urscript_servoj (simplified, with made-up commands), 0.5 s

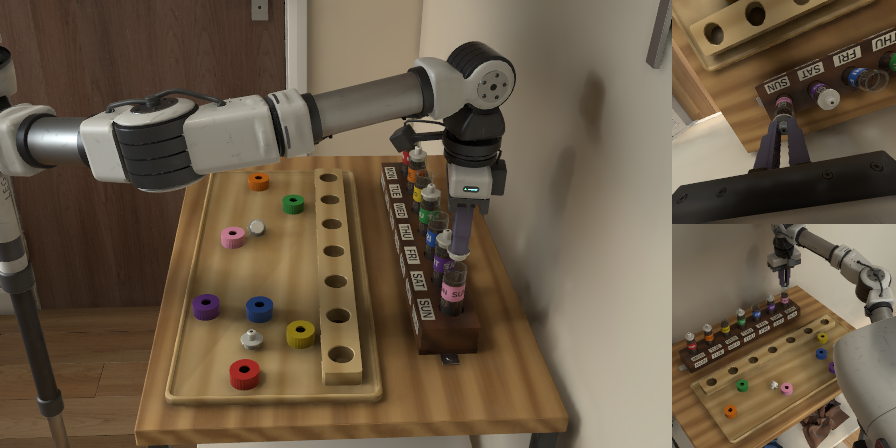R joints 23 103 -89 54 -80 98 -157, 898 51 156, 1 0 -100, -15 99 0, 11. Torso joints 601. Base. Camera 939 -804 696, -20 83 -53, 97 25 2
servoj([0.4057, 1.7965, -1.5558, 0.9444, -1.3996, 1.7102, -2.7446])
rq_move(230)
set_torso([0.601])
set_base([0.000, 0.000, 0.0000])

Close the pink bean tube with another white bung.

servoj([0.4190, 1.7654, -1.5688, 0.9785, -1.4145, 1.6769, -2.7292])
rq_move(255)
set_base([0.000, 0.000, 0.0001])
